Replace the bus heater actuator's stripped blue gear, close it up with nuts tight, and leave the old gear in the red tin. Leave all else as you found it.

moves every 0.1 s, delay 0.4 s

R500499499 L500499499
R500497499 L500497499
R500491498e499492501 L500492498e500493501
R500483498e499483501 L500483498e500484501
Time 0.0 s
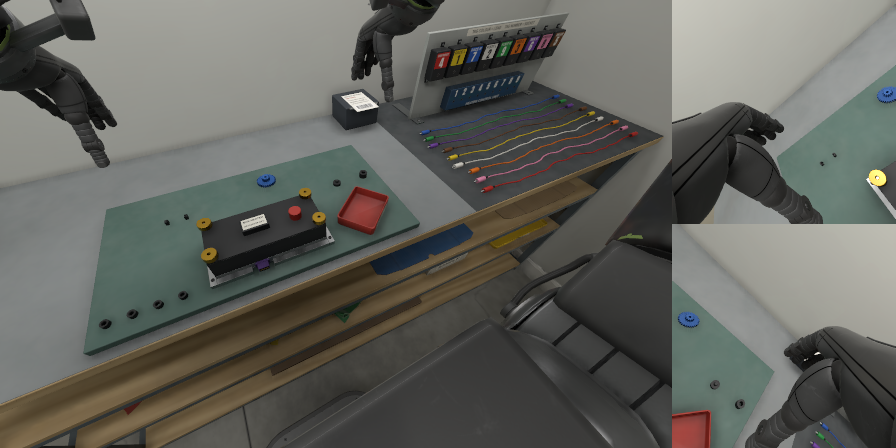C549 R515542367500600500456500590080t513490603i518589604m503590605r489590602l476588586e587501301 L426542327500600500544500410081t513510603i518411604m503410605r489410602l476412586e398498239 E473550

R500474498e499475501 L500474498e500476501
R500468498e498471500 L500468498e501472501
R500467499e498471500 L500467499e501472501
R500470499e498472501 L500470499e500473501
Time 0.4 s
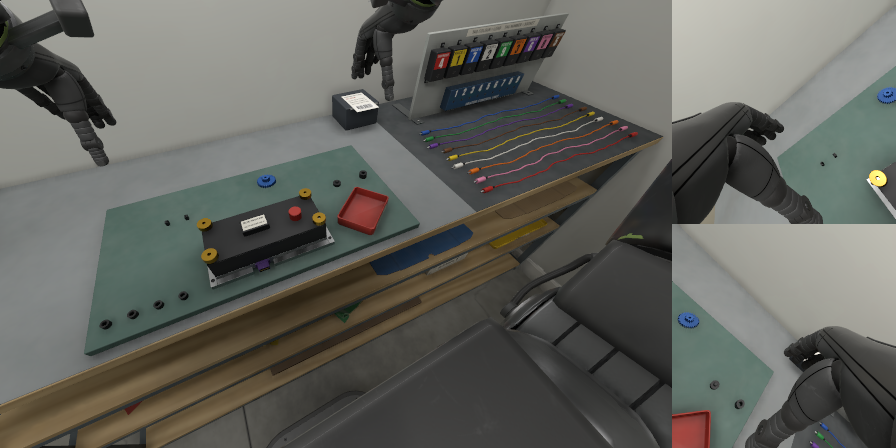C549 R515541367500600500456500590080t513490603i518589604m503590605r489590602l476588586e587501301 L426542327500600500544500410081t513510603i518411604m503410605r489410602l476412586e398497239 E473550

R500472499e499473501 L500472499e500473501
R500472499e499473501 L500473499e500473501
R500473498e499473501 L500473498e500473501
R500472498e499473501 L500472498e500474501
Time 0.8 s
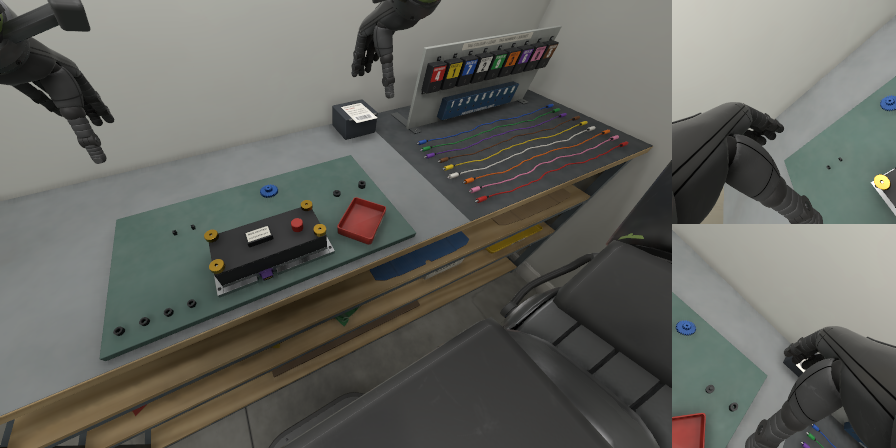C549 R515540367500600500456500590080t513490603i518589604m503590605r489590602l476588586e586501301 L426540327500600500544500410081t513510603i518411604m503410605r489410602l476412586e398497239 E473550

R500474498e499473501 L499474498e500474501
R500478499e499474502 L499478499e499475501
R499486499e500481502 L500486499e499482501
hold
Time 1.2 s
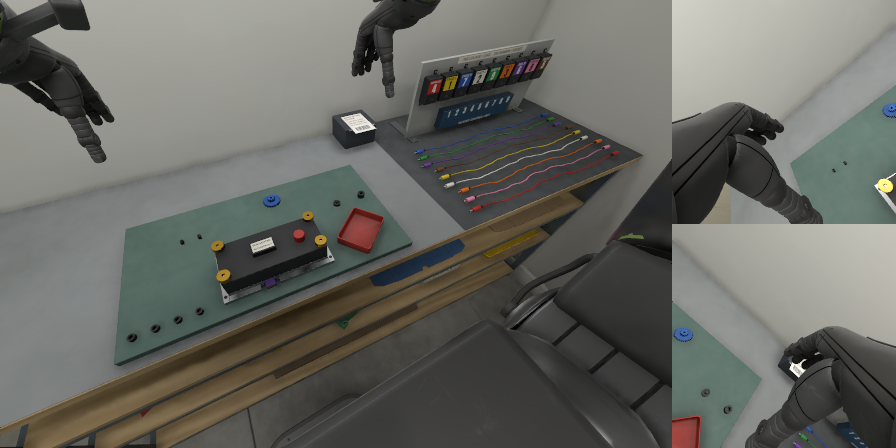C549 R515540367500600500456500590080t513490603i518589604m503590605r489590602l476588586e587502300 L426540327500600500544500410081t513510603i518411604m503410605r489410602l476412586e398498239 E473550

hold
hold
R500498498
hold
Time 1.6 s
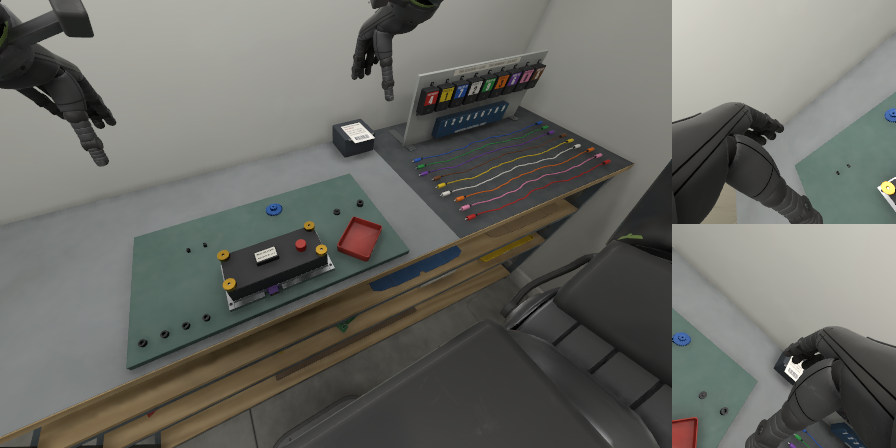C549 R515542367500600500456500590080t513490603i518589604m503590605r489590602l476588586e587502301 L426542327500600500544500410081t513510603i518411604m503410605r489410602l476412586e398498239 E473550

hold
B499498499
B493490495
B486480491
B481474488
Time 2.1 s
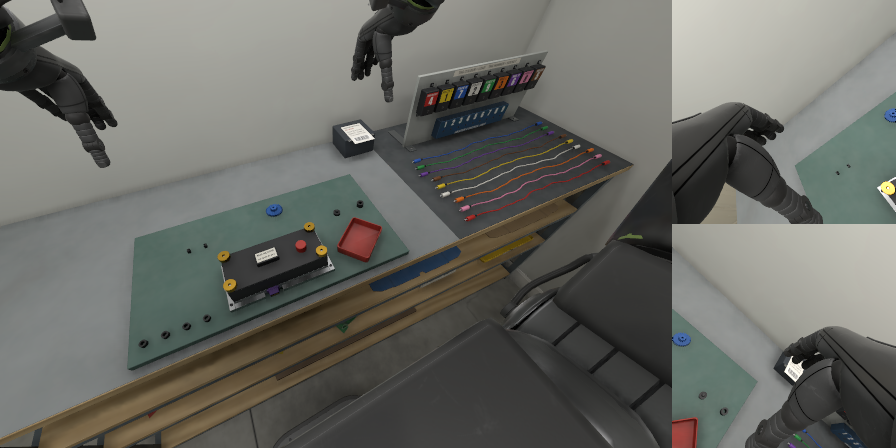C549 R515542367500600500456500590080t513490603i518589604m503590605r489590602l476588586e587501301 L426542327500600500544500410081t513510603i518411604m503410605r489410602l476412586e398498239 E473550

B484478489
B492489494
hold
hold
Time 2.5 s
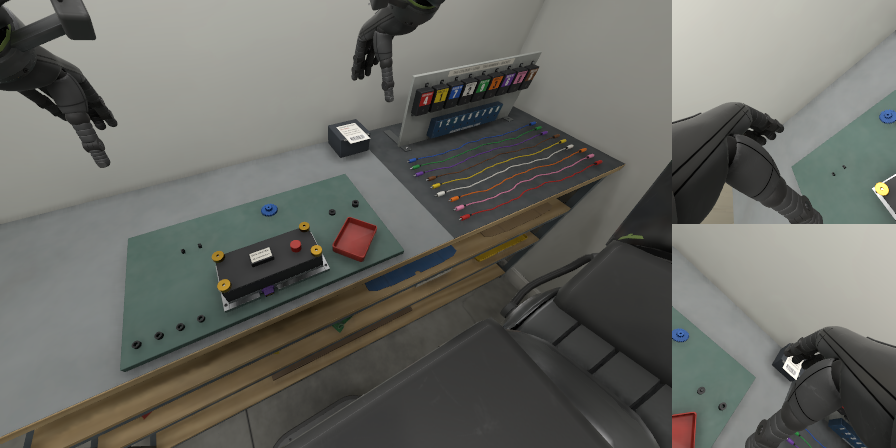C549 R516542366501600500456501590080t513490603i518589604m503590605r489590602l476588586e590501300 L427543327501600500544499410081t513510603i518411604m503410605r489410602l476412586e400497239 E473550

L489503499
hold
hold
hold
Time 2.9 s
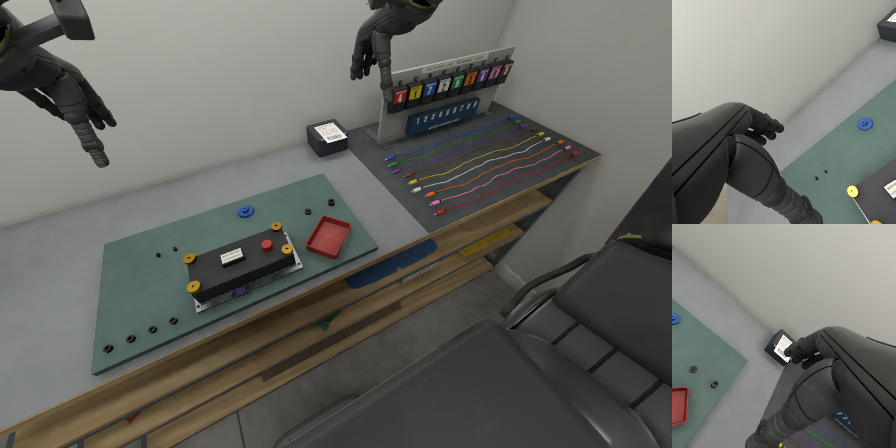C549 R514542367499600500456500590080t513490603i518589604m503590605r489590602l476588586e583501301 L425542327500600500544500410081t513510603i518411604m503410605r489410602l476412586e395498239 E473550

hold
hold
hold
hold
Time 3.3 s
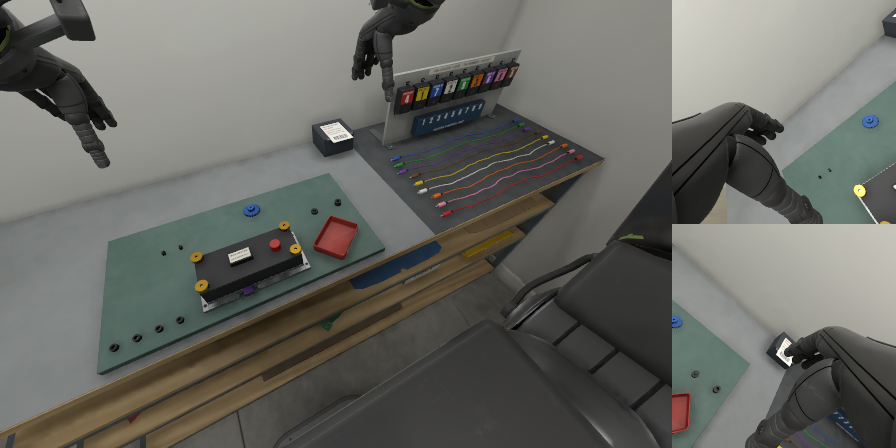C549 R515542366500600500456500590080t513490603i518589604m503590605r489590602l476588586e587501301 L426542326500600500544500410081t513510603i518411604m503410605r489410602l476412586e398497239 E473550

hold
hold
E502500
E519499
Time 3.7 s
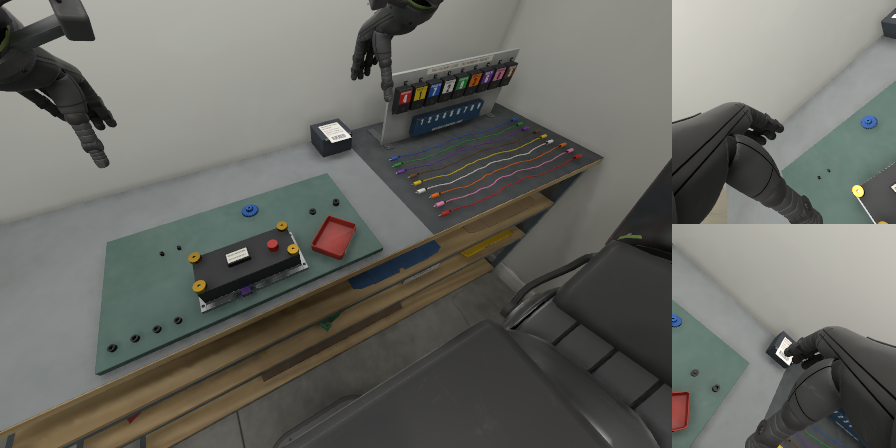C549 R515542367500600500456500590080t513490603i518589604m503590605r489590602l476588586e587501301 L426542327500600500544500410081t513510603i518411604m503410605r489410602l476412586e398498239 E473550

E547498
E577497
E593497
E587497
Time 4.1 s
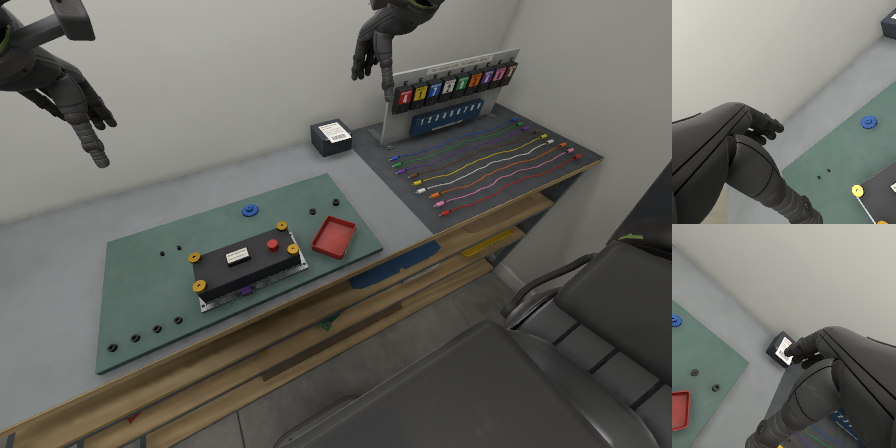C549 R516542367500600500456500590080t513490603i518589604m503590605r489590602l476588586e587501300 L427542327500600500544500410081t513510603i518411604m503410605r489410602l476412586e398498240 E473550

E561498
hold
hold
hold
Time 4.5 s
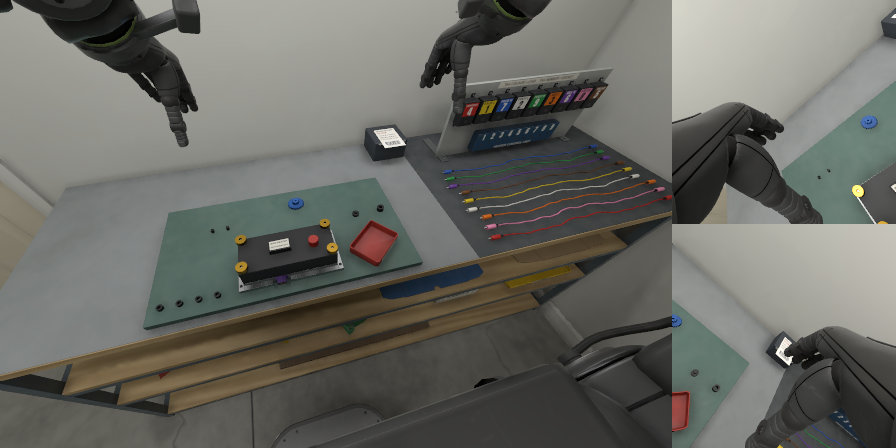C549 R550542357500600500481500598080t513490603i518589604m503590605r489590602l476588586e601501275 L453542342500600500519500402081t513510603i518411604m503410605r489410602l476412586e403498265 E488549

hold
hold
hold
hold
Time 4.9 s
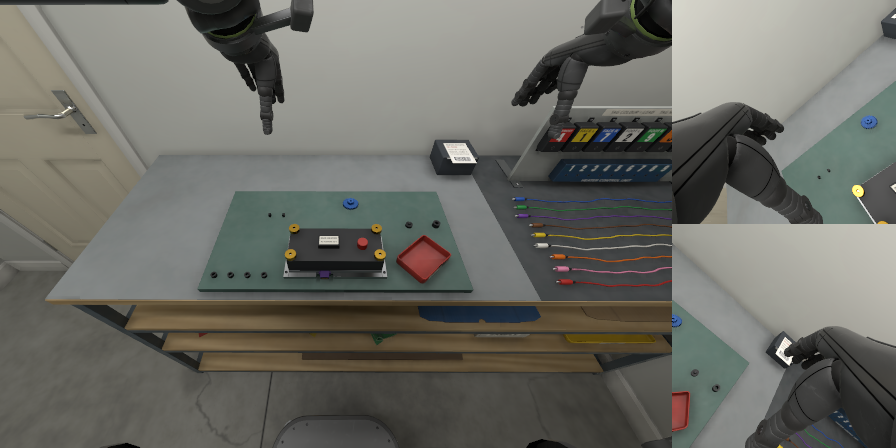C548 R574542344500600500502500600080t513490603i518589604m503590605r489590602l476588586e608501252 L477542349500600500498500400081t513510603i518411604m503410605r489410602l476412586e412498284 E500549

hold
Li501500500r500513501l500504502
Li502500500m501500500r500537494l502524506
Lm502500500r502553471l505549493
Lr502541456l506550469
Lr502520464l504529462
Ll501506472
Lr500500496l500499488
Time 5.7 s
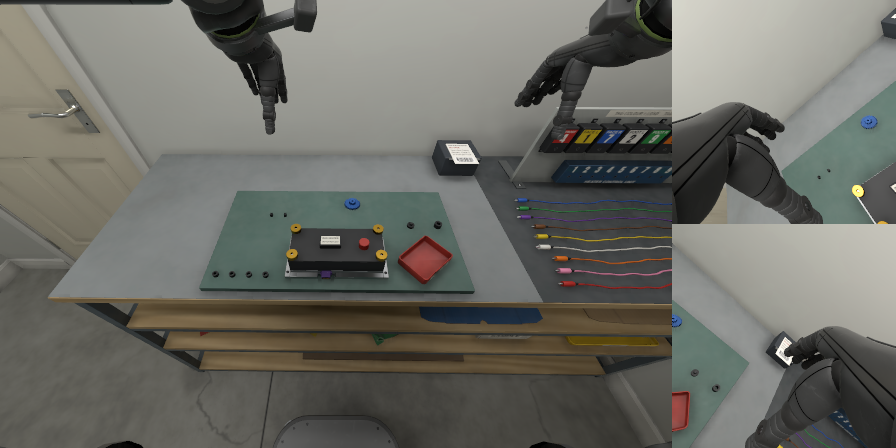C548 R575542343500600500502500600080t513490603i518589604m503590605r489590602l476588586e608501252 L477542349500600500498500400081t513510603i519411604m504410605r489436601l477427591e412498284 E500549

Lr500500496l500500495
Lr500499496
Ri501500500r500487501l500496502 Ll500500499
Ri502500500m501500500r500463494l502476506
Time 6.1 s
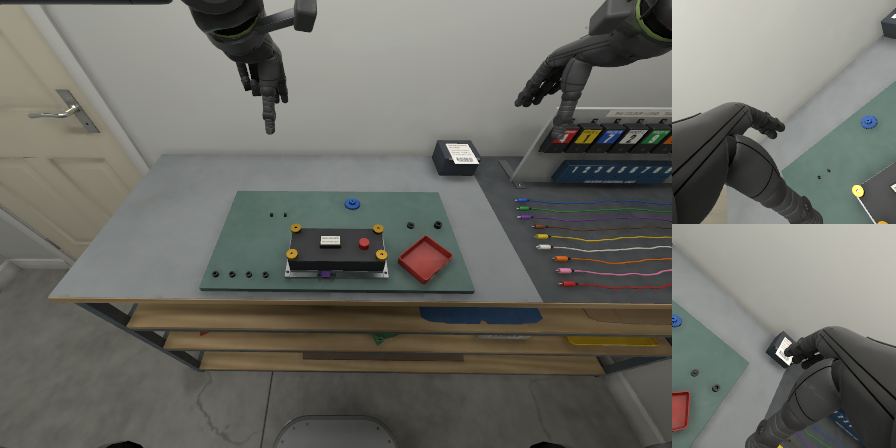C548 R575542343500600500502500600080t513490603i518589604m503590605r489590602l476588586e608501252 L477542349500600500498500400081t513511603i520411604m505410605r491467560l482467553e412498284 E500549

Rm502500500r502447471l505451493
Rr502459456l506450469
Rr502482463l504471462
Rr501497482l501493471
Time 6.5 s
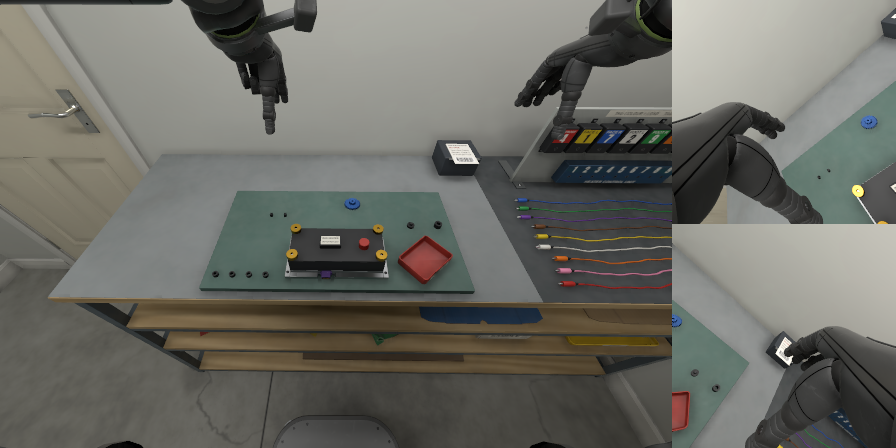C548 R575542343500600500502500600080t513490603i518589604m503590605r489582603l476585587e608501252 L477542349500600500498500400081t513511603i520411604m505410605r491466556l482467550e412498284 E500549

Rr500500496l500500490
Rr500500496l500500496 L499500499t500498501i500502501m500502500
Rl500500498 L499508498t500497501i500504501
Rr500500498 L498518497t500486503i500509503m500507501r500500498l500500499
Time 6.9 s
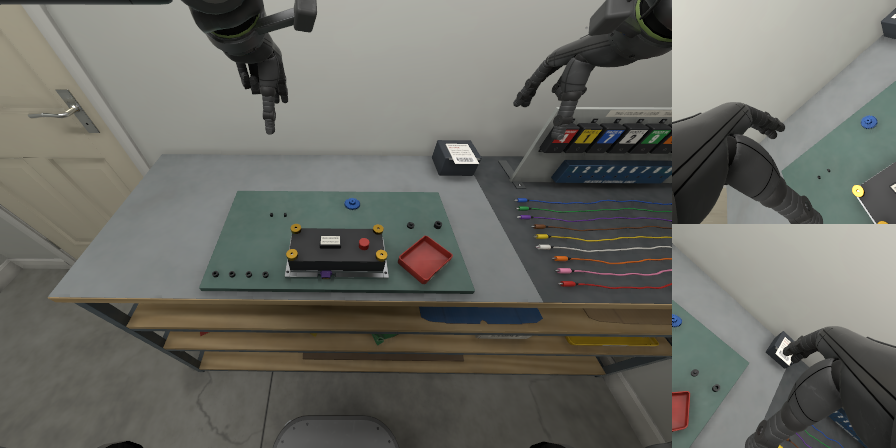C548 R575542343500600500502500600080t513490603i520589604m505590605r491534560l482532558e608501252 L477542349500600500498500400081t513511603i520411604m505410605r491466556l482467550e412498284 E500549

Rr500500499 L497528496t500498501i500503501m500503500r501500500l501500500
L497534495t500489502i500504501m500505500r500500499
L496536495t501473501i499512502m500512500r500500498l500500499
L497537495t500500499i500499499m500503500r500500501l500500501e497508506
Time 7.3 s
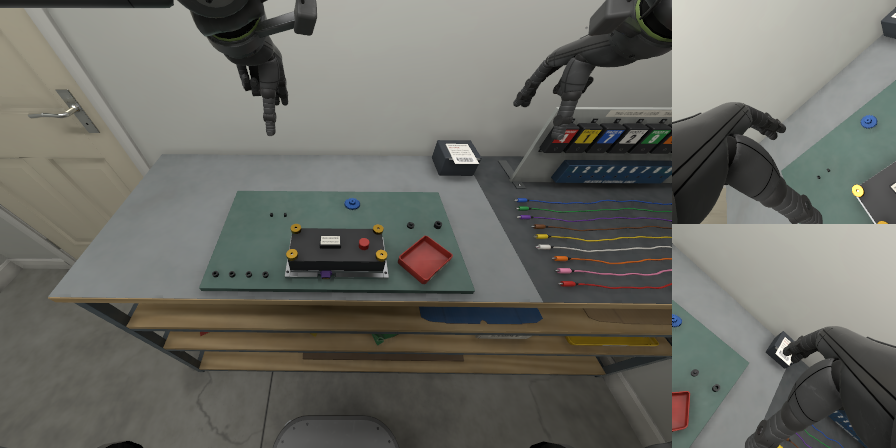C548 R575542343500600500502500600080t513489603i520589604m505590605r492534556l482532551e608501252 L477545349500600500498500400079t513506605i520415606m505413605r491466555l482467550e411498285 E500549

L497537494t500506498i501498498m500502500r500500501
L497537494t499512498i501495498m500500499l500500501
L497537494t500503499i500501499m500503500
L497537495t500498500i500504500m500504500
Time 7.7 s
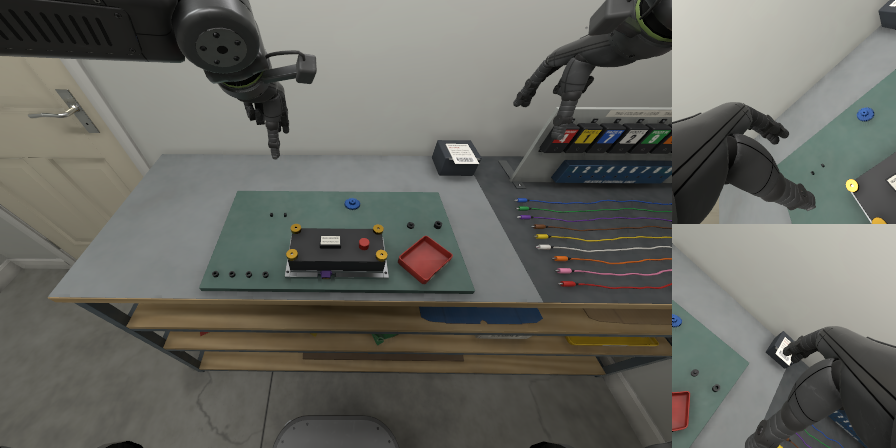C548 R575542343500600500502500600080t513489603i520589604m505590605r492534556l482532550e608501252 L476557348500600500498500400051t513488607i519424608m505423606r492466554l482467549e409502287 E500549

L496537495i500504500m500504500e500511510
L496537495t500497500i500504500m500504500e501511510
L497538495i500504500m500504500e500515512
L497537494t500496500i500504500m500504500e496524515
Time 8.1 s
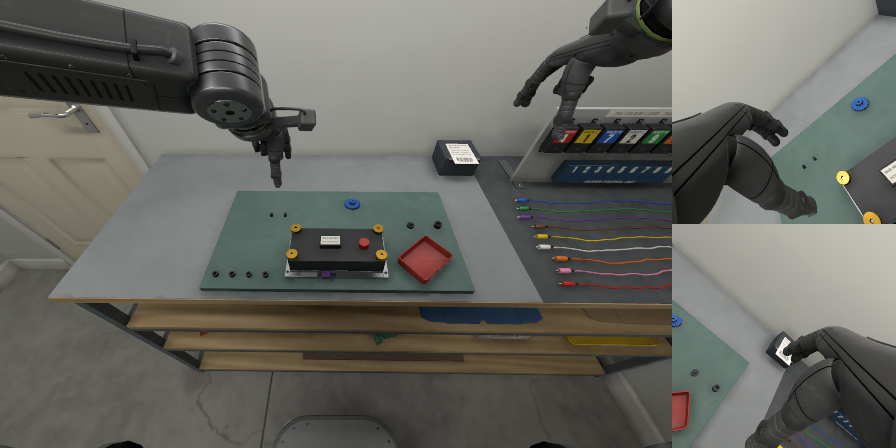C548 R575542343500600500502500600080t513489603i520589604m505590605r492534556l482532550e608501252 L475568346500600500498500400064t513499605i520420605m505423605r492466555l482467550e409504289 E500549

L497537495i500504500m500504500e495527515
L497535495i500504500m500504500
L497530495t500498500i500505500
L498522496t500498500m500501500
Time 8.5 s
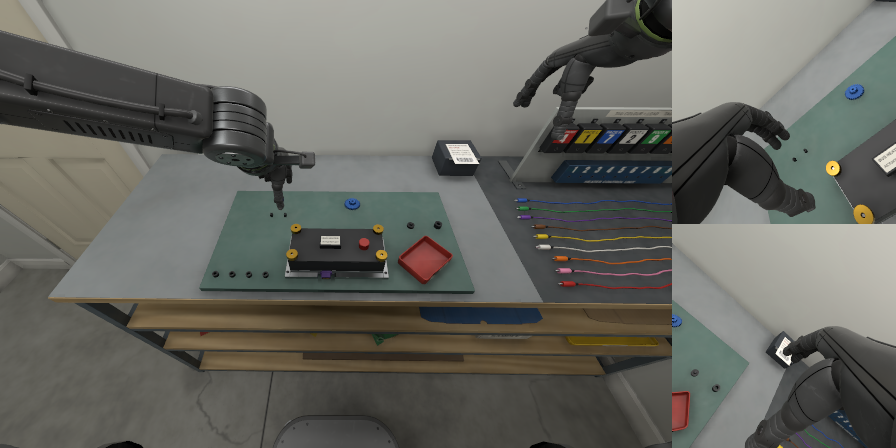C548 R575542343500600500502500600080t513489603i520589604m505590605r492534556l482532550e608501252 L474581345500600500498500400056t513496605i520426605m505428605r492466555l482467550e409508292 E500549

L499512497
L499505498t500498500
Lt500497500
Lt500500499i500501500m500501500
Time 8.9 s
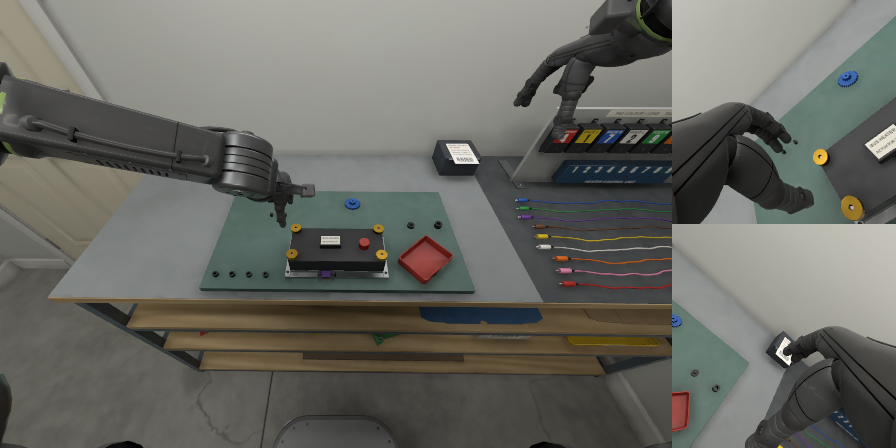C548 R575542343500600500502500600080t513489603i520589604m505590605r492534556l482532550e608501252 L474592344500600500498500400049t513493605i520431605m505432605r492466555l482467550e408516296 E500549

Lt500489498i500507499m500506498r500500499l500500499
Lt500499500i500500499m501500500r499500500l501500500
Li500498500m500498500r500500501
Lr500500501
Lm500499500
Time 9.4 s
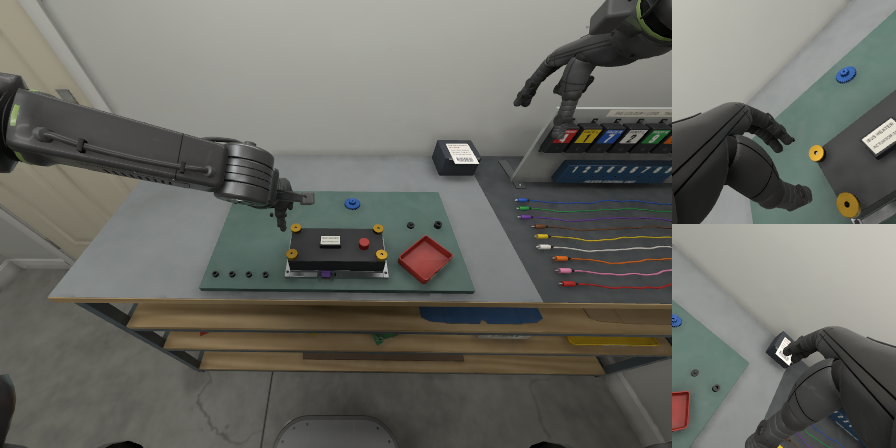C548 R575542343500600500502500600080t513489603i520589604m505590605r492534556l482532550e608501252 L473594344500600500498500400045t513490605i520433605m505433605r492466555l482467550e407518297 E500549

L499499498
hold
hold
hold
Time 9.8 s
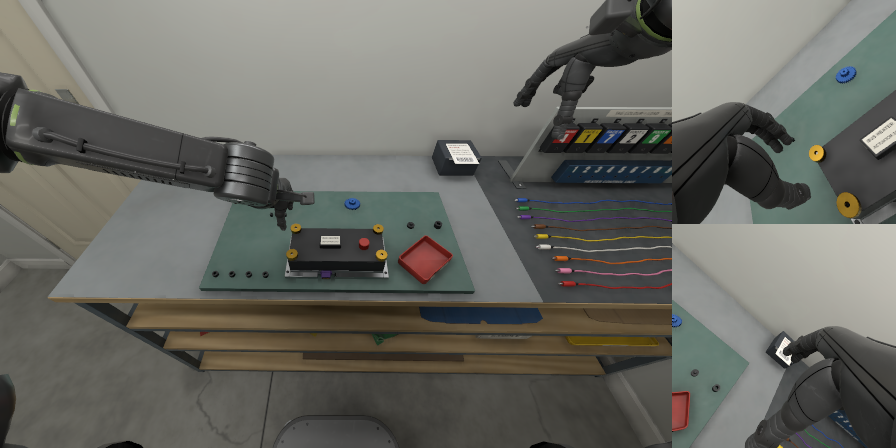C548 R575542343500600500502500600080t513489603i520589604m505590605r492534556l482532550e608501252 L473594344500600500498500400044t513489605i520432605m505432605r492466556l483467550e407518297 E500549

R500499499
R505499498
R515500495501501501500e506504493
R528502491501502501500e511509486
R542505487501503502500e517516479 L500499499
R552510482501504504500e521524474
R557518479500503506500e525533470
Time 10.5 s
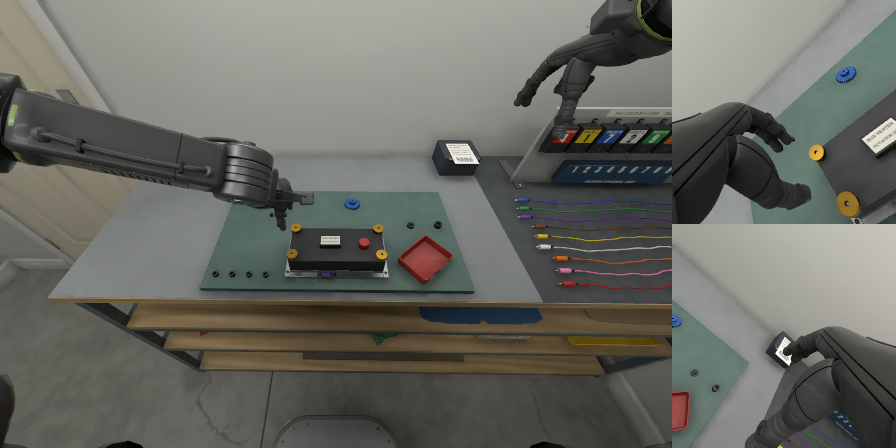C548 R575542343500600500502500600080t513489603i520589604m505590605r492534556l482532550e608502252 L473594343500600500498500400044t513489605i520432605m506432605r492466556l483467550e407518297 E500549

R556529477500500508500e527542471
R548542477499496509500e527552475
R534554481499492511500e525560482
R514563488499486512500e522568492
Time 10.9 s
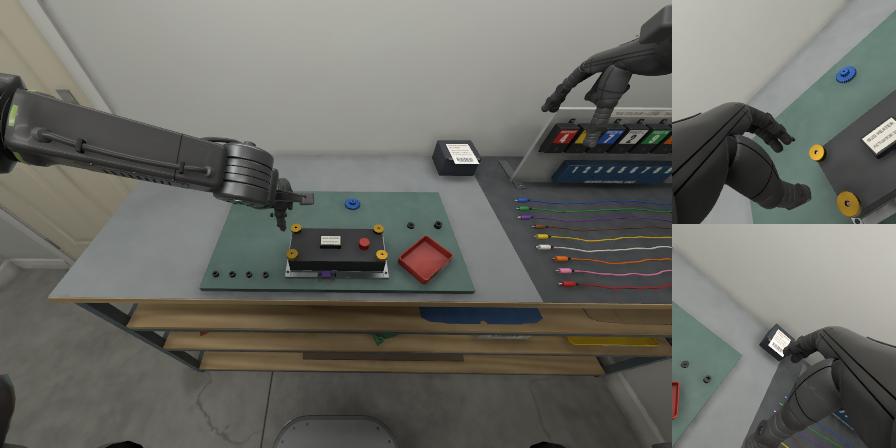C548 R590544339496600501506499600080t513489603i520589604m505590605r492534556l482532550e616510242 L473594343500600500498500400044t513489605i520432605m506432605r492466556l483467550e407518297 E500549

R490568497500480512500e517571506
R464567506501473510500e511569523
R440562513502467508500e504567538
R422553518504462505500e496562551
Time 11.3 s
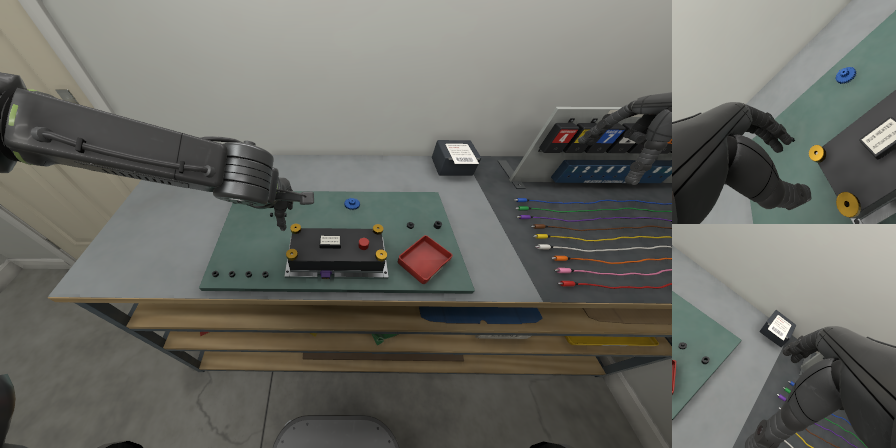C548 R604556333486599501502499600080t513489603i520589604m505590605r492534556l482532550e622523236 L473594344500600500498500400044t513489605i520432605m506432605r492466556l483467550e407518297 E500549

R409541519506459503500e489545559
R403529516508457499500e482529566
R404519511509457495500e478513566
R411512506510458492500e475501563
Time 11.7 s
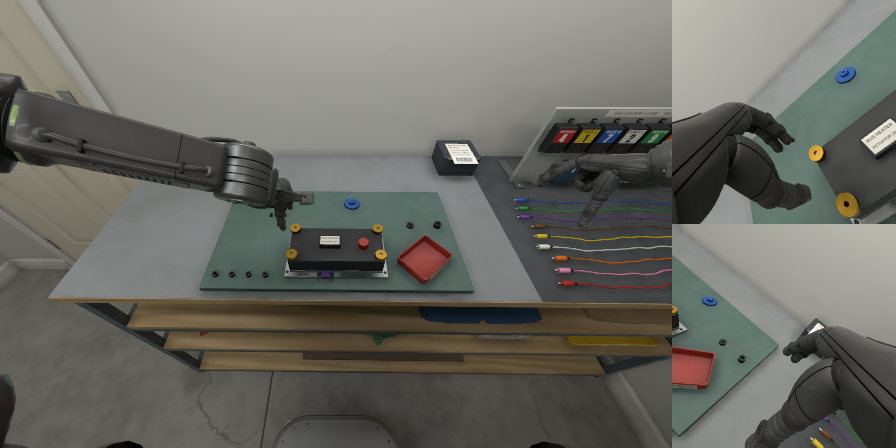C548 R596579334473596496475497597080t513489603i520589604m505590605r492534555l482532550e626546240 L473594344500600500498500400044t513489605i520432605m506432605r492466556l483467550e407518298 E500549

R422508501511461490500e473492558
R435505498510466489500e475486548
R449504496509472489500e477484539
R462502495508477490500e479483532
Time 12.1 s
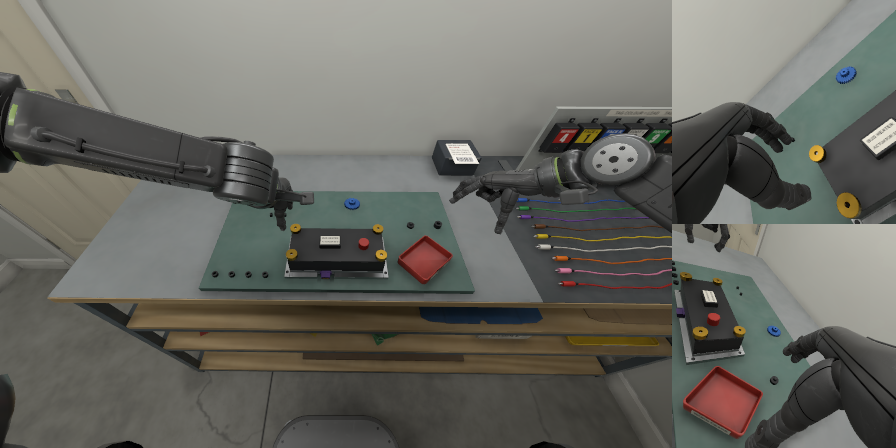C548 R562592340478597491428490569080t513489603i520589604m505590605r492534555l482532550e620559266 L473594343500600500498500400044t513489605i520432605m506432605r492466556l483467550e407518297 E500549

R474502496506483492500e484485523
R485501497504489495500
R493500498
hold
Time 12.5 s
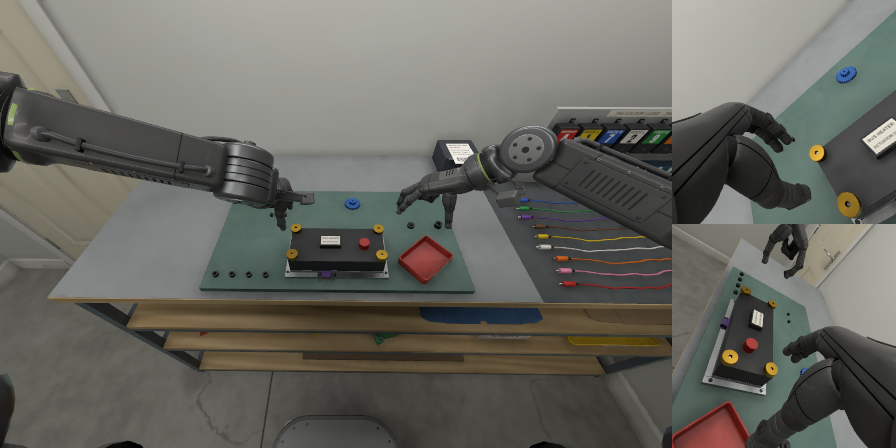C548 R543594341492600495408494538080t513489603i520589604m505590605r492534555l482532550e614555278 L473594343500600500498500400044t513489605i520432605m506432605r492466556l483467550e408518297 E500549

hold
hold
R499499499
hold
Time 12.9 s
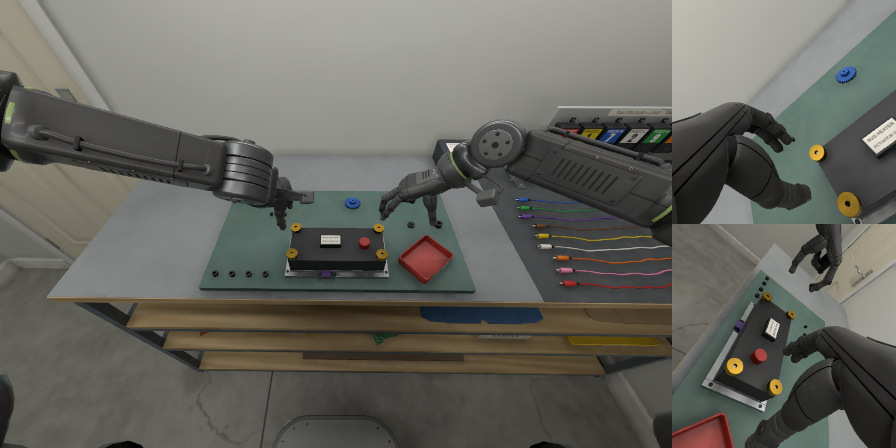C548 R536594340500600500403500523080t513489603i520589604m505590605r492534555l482532550e611551284 L473593343500600500498500400044t513489605i520432605m506432605r492466556l483467550e408517297 E500549

R498498498
hold
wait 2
R496502499t500503501i500497501m500497500 L502501499
R492504499t500507502i500494502m500496501l501500499 L506503499
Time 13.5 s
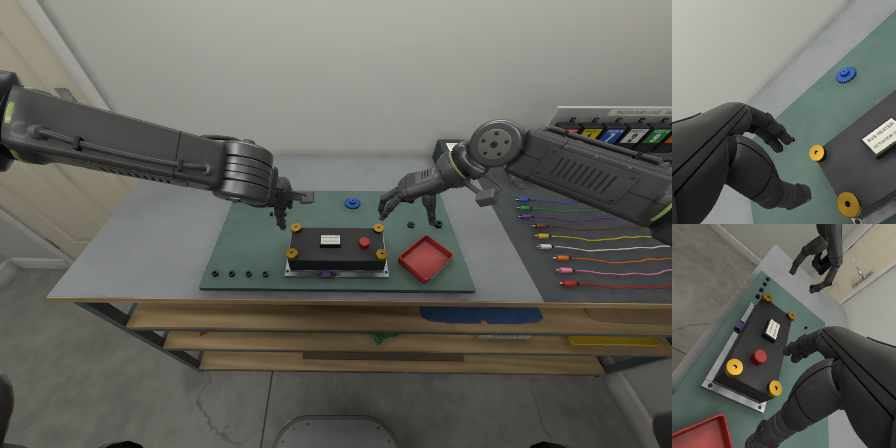C548 R536594340500600500403500523080t513489603i520589604m505590605r492534555l482532550e610551284 L473593343500600500498500400044t513489605i520432605m506432605r492466556l483467550e407517297 E500549

R489506498t500528504i499484504m500486501r500500498l501501498 L509505499
R488507498t500503501i500495500m500496500r500499500l501500500 L512506498
R488507498t500499499i500500499m500497499 L515507498
R488507498500499500500t500492498i501505498m500499499r500500501l500500501 L518508498501500500500
R488507498i501505498 L521510499e522504515
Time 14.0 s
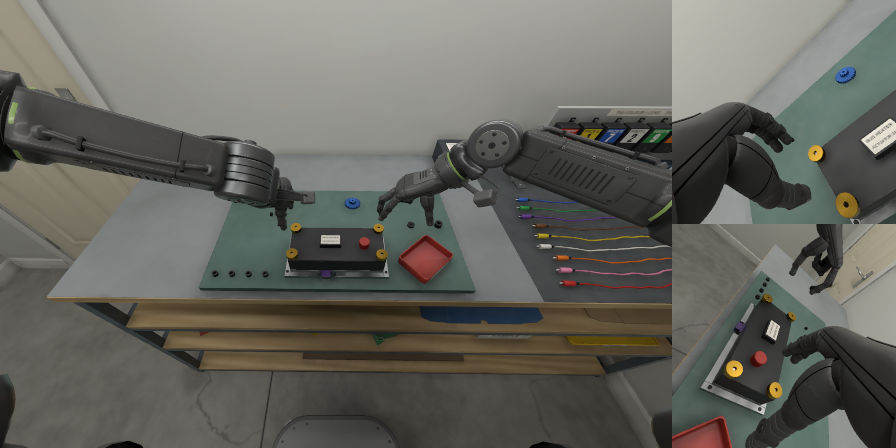C548 R535594340500600500403500523080t513492604i520586605m505587605r492534555l482532550e610551284 L474594343500600500498500400044t513489605i520432605m506432605r492466556l483467550e408517297 E500549

R488507499t500501499i501501498m500495500 L523512499e525504515
R488507499t500502499i500497498 L524512499
R488507499t500503500i500507498m500495500 L524512498
R488507498t500504500 L522510498
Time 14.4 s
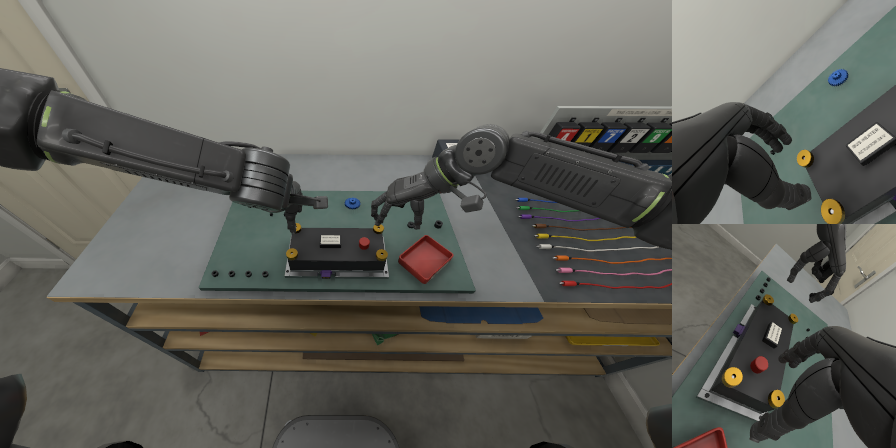C548 R530597340500600500402500522068t513498605i519579607m505580605r492533555l482533550e608552287 L480597343500600500498500400044t513489605i520432605m506432605r492466556l483467550e414519302 E500549

R488507498t500505500m500495500 L520510498
R488507498 L518509499
R488507499500499500500t500504500m500495500 L516508498
R488507499t500504500m500496500 L514506499
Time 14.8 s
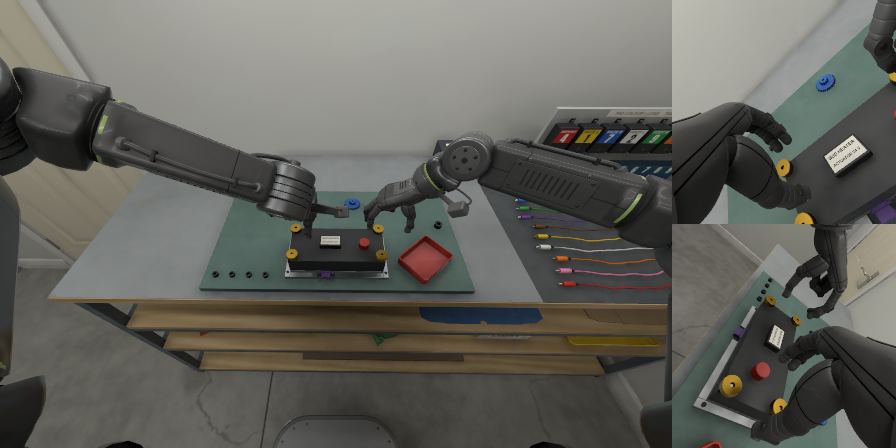C548 R526600340500600500402500522065t513501605i520582606m505575605r492534556l482533550e605554289 L488602343500600500498500400044t513489605i520432605m506432605r492466556l483467550e423521306 E500549

R488507498t500505500m500495500 L512506498
R488507498m500496500 L510505499
R488507498t500504500m500495500 L507504499
R488506499t500504500 L505502499500501500500
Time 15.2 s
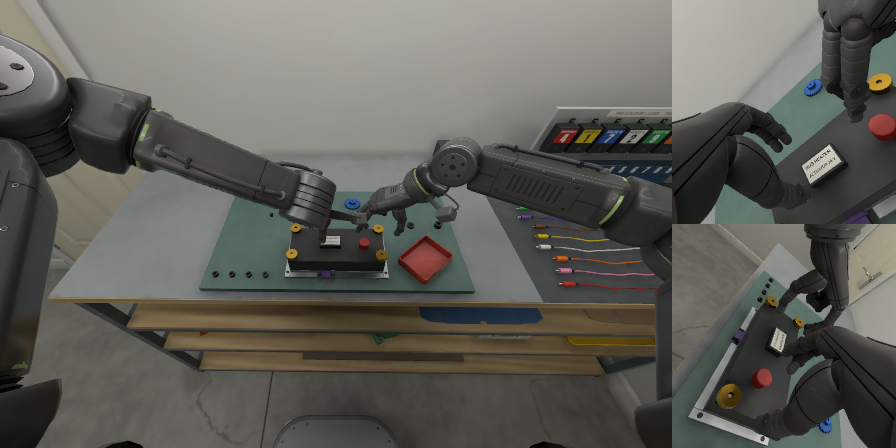C548 R522603340500600500402500521060t513506605i520587605m505570605r492534556l482533550e603555291 L494605342500600500498500400044t513489605i520432605m506432605r492466556l483467550e428524309 E500549

R489506499501499500500t500504500 L504502498
R492504499
Rt500503500
Rt500503500i500497501m500497500
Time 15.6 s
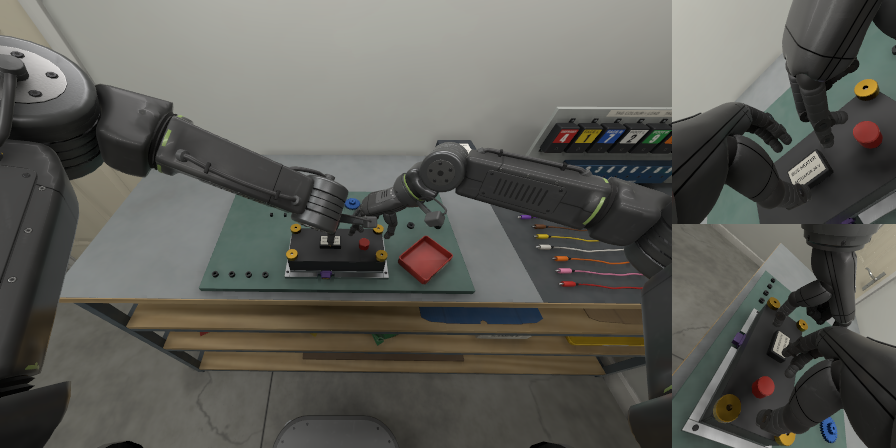C548 R519605340500600499402500521053t513510605i520587605m505565605r492534556l482533550e601556293 L497606342500600500498500400044t513489605i520432605m506432605r492466556l483467550e431525310 E500549

Rt501522495i499486503m500488497r500500498l500500498
Rt499501500i500495500m500501500r500500499l500499500
Ri500493499m500504500r500500501l500500501
Rt499490502i501496498r500500501l500500501
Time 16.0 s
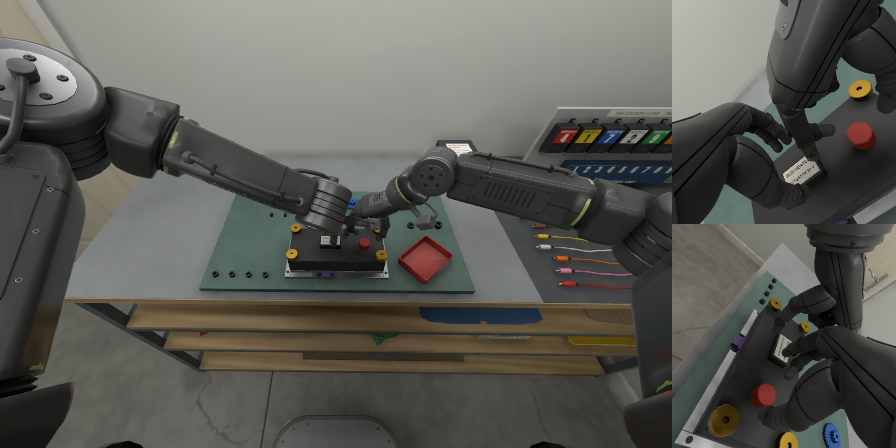C548 R516607340500600500402500520048t513514605i520587605m505563605r492534556l482533550e600557294 L499607342500600500497500400044t513489605i520432605m506432605r492466556l483467550e432526310 E500549

Ri500492499
Ri500489500
Rt501506499i500497500m500497500
R499506499t501500500i500499500m500500501 L499507499e503504502
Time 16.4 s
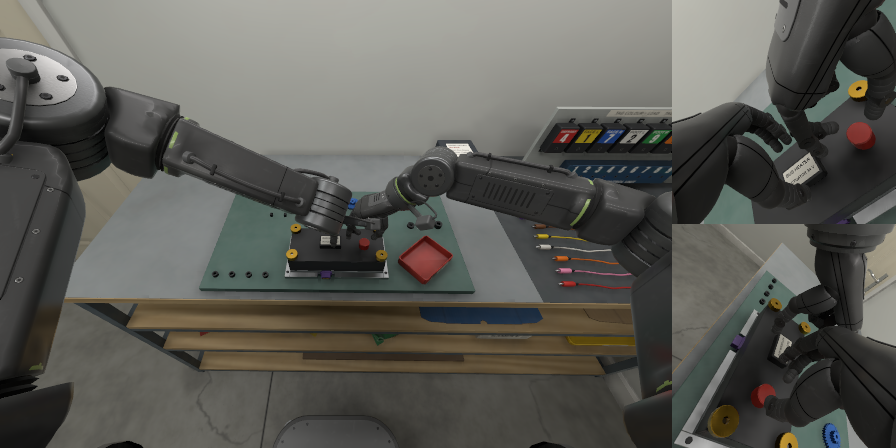C548 R516607340500600500402500520036t513521604i520578606m505560605r492534555l482532550e600557294 L498607342500600500497500400044t513489605i520432605m506432605r492466556l483467550e432526310 E500549

R499515499t500499500i500496500 L498515499e504507503
R498520499i500495500m500501500 L498520499
R498519499i500495500 L499518499
R499515499 L499516499
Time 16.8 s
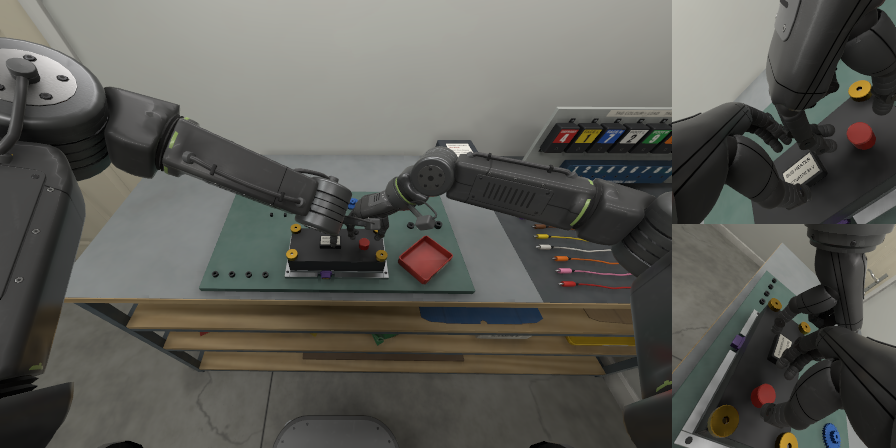C548 R516607340500600500402500520035t512517605i520567606m505562605r492534555l482533550e600557294 L498607342500600500497500400044t513489605i520432605m506432605r492466556l483467550e432526310 E500549

R499513498 L500513499
R500509498i500499500 L500509499
hold
L499501499
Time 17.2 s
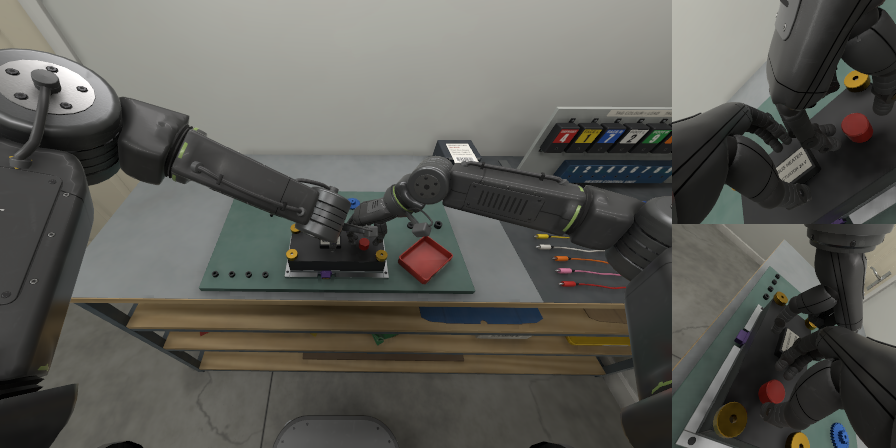C548 R516613340500600500402500520034t513517605i520564605m505562605r492534555l482533550e599560294 L498613342500600500497500400044t513489605i520432605m506432605r492466556l483467550e433529311 E500549

R499500499 L499500499
hold
hold
R499501499 L499501499
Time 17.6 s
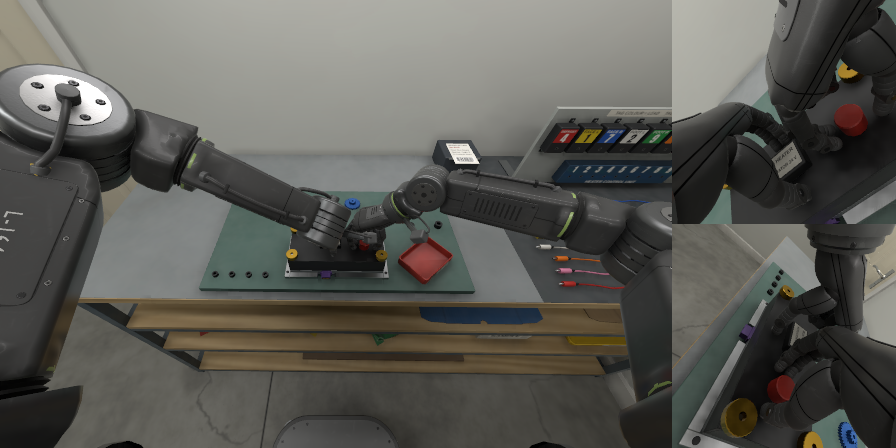C548 R516616340500600500402500520033t512516605i520563605m505562605r492534555l482533550e599561294 L498616342500600500497500400044t513489605i520432605m506432605r492466556l483467550e434531312 E500549

R499503500 L499502499
L499503499t500500499
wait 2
R499500500i500501500 L499501500t499500500
R499497500499501500500 L499499500
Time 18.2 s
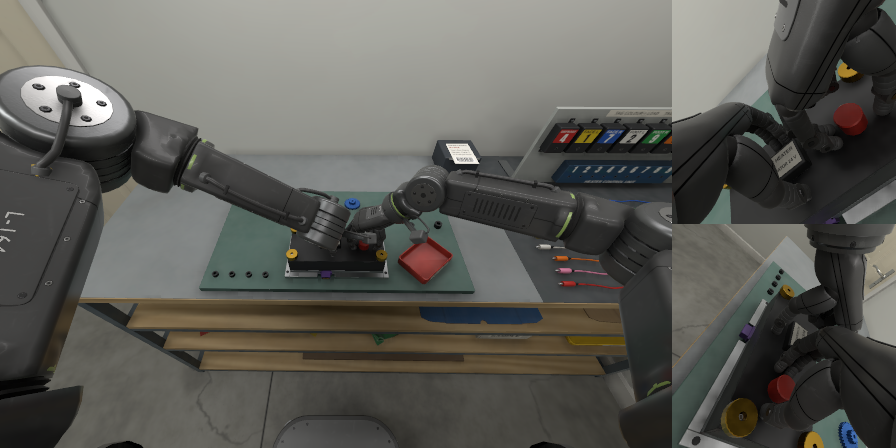C548 R516616340500600500402500520034t513516605i520562605m505562605r492534555l482533550e599561295 L498616342500600500497500400044t513489605i520432605m506432605r492466556l483467550e434531312 E500549

Rt500503500i500497500m500497500 Lt499497500i500503500m500502500
Rt500505500i500495500m500495500 L499499499500500499500t500495500i500505500m500505500
Rt500505500i500495500 Li500505500
Rt500505500i500495500m500495500 Lt500496500i500505500m500505500
Rt500505500i500495500m500495500 Lt500496500i500505500m500504500
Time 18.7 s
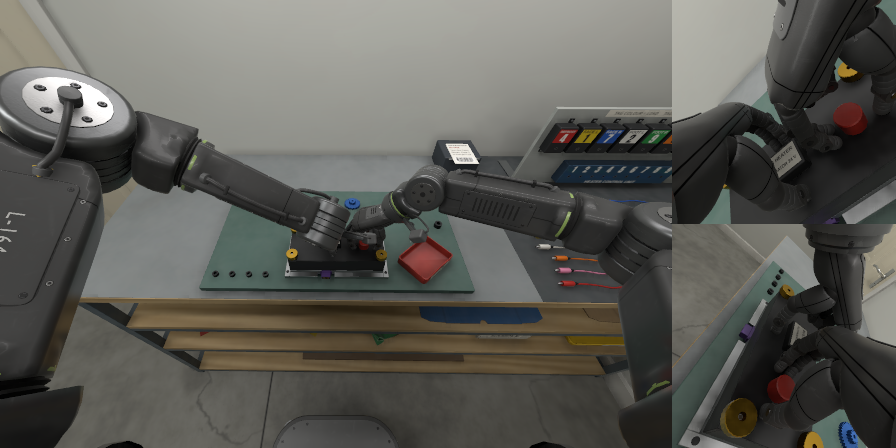C548 R516616340500600500402500520034t513516605i520563605m505562605r492534555l482533550e598561295 L498616343500600500497500400044t512489604i520433605m506433605r492466556l483467550e434532312 E500549

Rt500505500i500495500m500495500 Li500500501m500499500
Rt500500499i500495500m501500500 Lt500497500i500499500m500499500
Rt500499500i500495500m500501500 Lt500497501
Lt500497500
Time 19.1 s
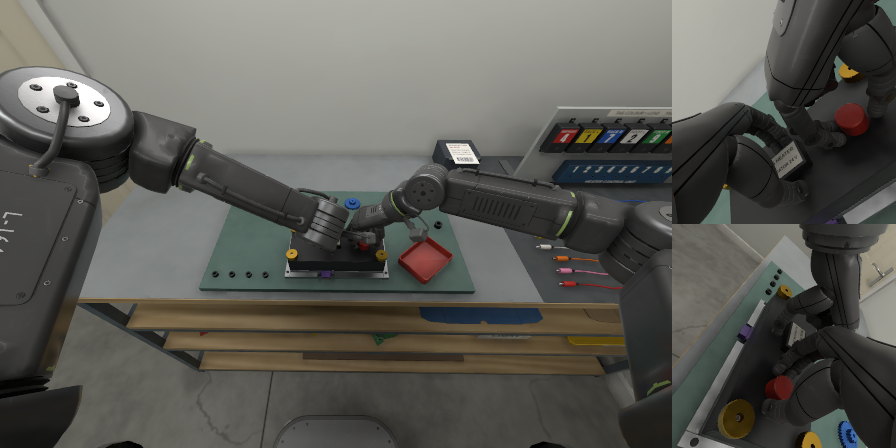C548 R516616340500600499402500521024t513521605i520557605m505557605r492534555l482533550e598561295 L498616342501600501497501400035t513485604i520437605m506437605r492466556l483467550e433532312 E500549

Rt501514497i499495498m499493498r500500499l500500499 Lt500496500
Rt502523493i498493497m499489496r500500497l501500498 Lt500495500i500501500
Rt502518495i499495498m500491497
Rt502519494i499492497m500490496l501501498 Lt500496500
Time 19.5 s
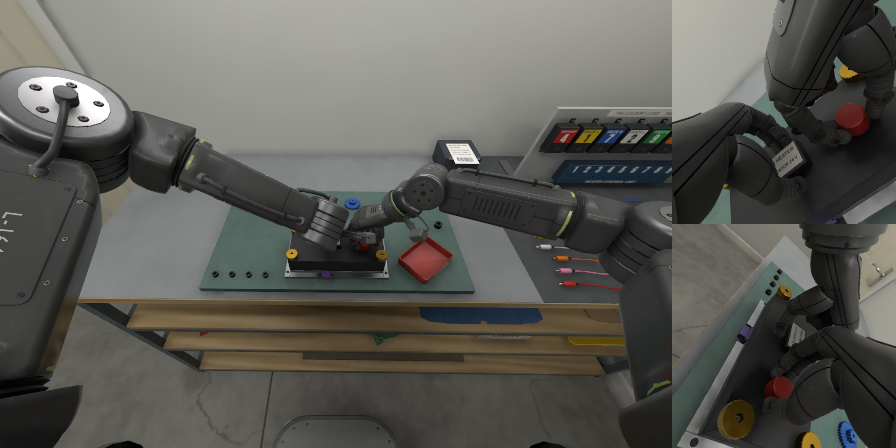C548 R516616340500600499402500521020t513521605i520552606m505556606r492534555l482533550e598561295 L498616342501600500497500400031t513481605i520437606m506437605r492466556l483467550e433532312 E500549

Rt502521492i499490496m500488495r500500498l501500498 Lt501494498i499504499m500504499r500500499l500500499
Rt502522491i498490496m500487494r500500498 Lt502482494i499511498m499510497r500500498l500500498
Rt502523491i498489496m500486494r500500498l500500498 Lt503471487i498517496m499516495r500500497
Rr500500498l500500498 Lt504469486i498517496m499516495l500500498
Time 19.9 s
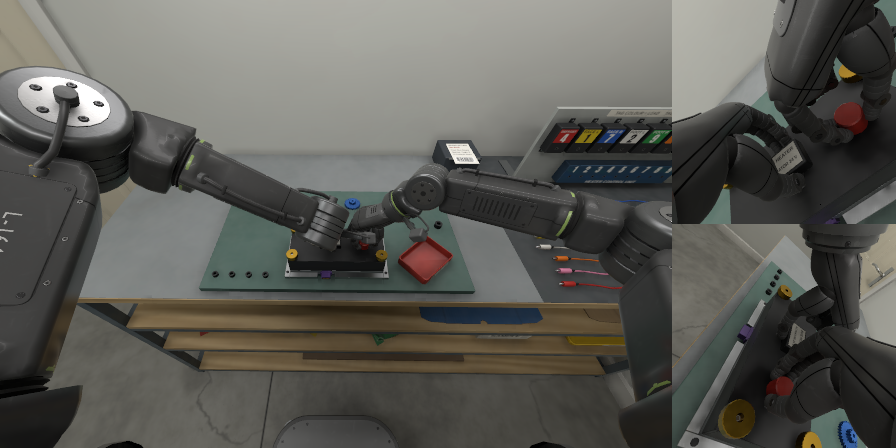C548 R516616340500600499402500521015t513525604i520551605m505555605r492534553l482533549e598561295 L498616342501600500497500400029t513478605i520437606m506436605r492466556l483467550e433532312 E500549

Rr500500498 L499501499i498517495r500500498l500500498
L499503499t504469486r500500498
R499496499i497491496r500501498l500501498 L499504499m500516494r500500498l501500498
R499494499 L499506499r500500498
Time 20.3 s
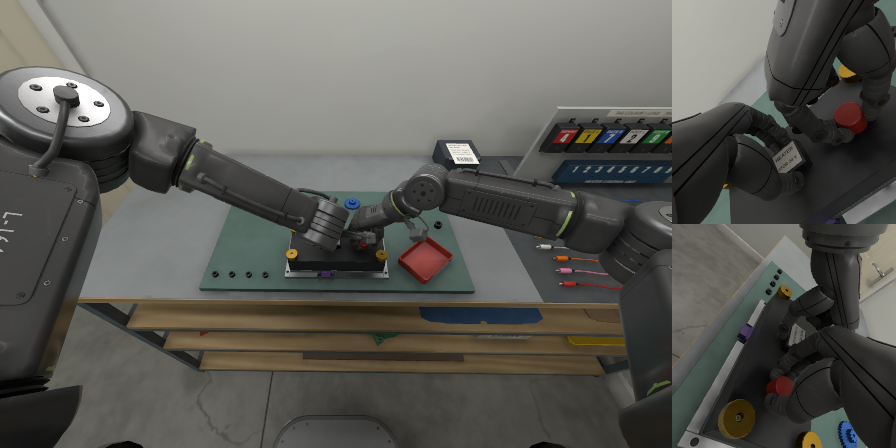C548 R516616340500600499402500521014t513526604i520550605m505555605r492534551l483533546e598561295 L498616342501600500497500400025t513476604i520439605m505438605r492466554l482467549e433532312 E500549

R499491500e499493502 L499508499
R499489500t502526489i498488495m499484493r500501499l500501499 L499509499r500500498l500500498
R499487500t503529487i498487495m499482492
R499485501501500500500t503531485i498486495m498481491
